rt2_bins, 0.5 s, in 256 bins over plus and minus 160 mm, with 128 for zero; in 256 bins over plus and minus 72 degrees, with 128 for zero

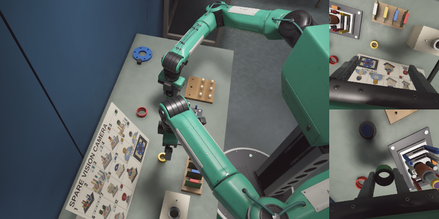R 511 -329 137, 0 1 -100, -77 64 0, 39. L 589 -15 277, 1 0 -100, 34 94 1, 110. Base. Camera 724 383 1115, -14 -54 -83, -98 21 3

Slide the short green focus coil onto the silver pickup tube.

0 89 200 150 128 128 128 187 128 128 128 128 128 128 0 128 128 128
